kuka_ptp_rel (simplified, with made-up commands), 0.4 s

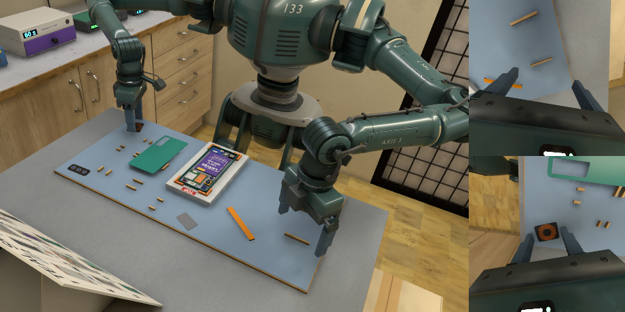R joints 67 75 -83 133 -104 83 -53, 314 -279 28, 0 0 -100, 93 36 0, 54. L joints 80 52 -82 97 84 -90 11, 481 266 70, 0 0 -100, 55 84 0, 108. Torso joints 437. Base. Camera 996 342 616, -72 -33 -61, -46 88 8

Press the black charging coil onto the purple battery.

R: PTP_REL {A1 -1.09, A2 -0.34, A3 -0.69, A4 -0.72, A5 -1.37, A6 -1.12, A7 -0.13}
L: PTP_REL {A1 -0.01, A2 -0.07, A3 -0.01, A4 -0.11, A5 0.00, A6 0.00, A7 -0.03}
